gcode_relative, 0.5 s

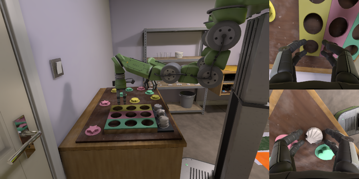R 547 -317 29, 0 0 -100, -95 32 0, 62, tips 18 -39 147, 18 39 147, -18 39 147, -18 -39 147. L 581 196 105, 0 0 -100, -51 86 0, 41, tips 19 29 146, 18 -29 147, -18 -30 147, -18 29 147. Base. Camera 171 895 456, 39 -86 -33, -91 -40 -3

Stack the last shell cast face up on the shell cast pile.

T1 G91 G1 X0.0 Y0.2 Z-0.4 A0.0 B0.0 C0.0 S37.2
T1 M100 (thumb) 0.0 13.8 0.1
T1 M100 (index) 0.0 -13.2 0.0
T1 M100 (middle) 0.0 -13.2 0.0
T1 M100 (ring) 0.0 13.2 0.0
T2 G91 G1 X0.0 Y0.0 Z0.0 A0.0 B0.0 C0.0 S41.0
